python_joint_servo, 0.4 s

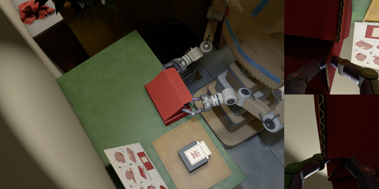R joints -6 16 -41 84 40 26 -69, 445 -203 972, 96 13 23, -14 99 2, 0, tips 0 -6 144, 0 7 147. L joints 25 13 -89 90 59 -26 -58, 456 14 970, 93 -34 -16, 32 94 -14, 0, tips 0 6 145, 0 -8 146. Torso joints 602. Base. Camera 697 426 2549, -6 -35 -93, -85 51 -14
right.servo_j([-0.108, 0.275, -0.713, 1.469, 0.706, 0.448, -1.203])
right.gripper.move(0.000)
right.move_thumb(0.000, -0.006, 0.144)
right.move_index(0.000, 0.007, 0.147)
left.servo_j([0.441, 0.224, -1.553, 1.568, 1.022, -0.456, -1.020])
left.gripper.move(0.000)
left.move_thumb(0.000, 0.006, 0.145)
left.move_index(0.000, -0.008, 0.146)
torso.move(0.602)
base.move(0.000, 0.000, 0.000)

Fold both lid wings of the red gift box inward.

right.servo_j([-0.110, 0.275, -0.712, 1.470, 0.706, 0.447, -1.202])
right.move_thumb(0.000, 0.010, 0.136)
right.move_index(0.000, -0.020, 0.129)
left.servo_j([0.442, 0.225, -1.553, 1.574, 1.020, -0.458, -1.020])
left.move_thumb(0.000, -0.012, 0.135)
left.move_index(0.000, 0.019, 0.129)
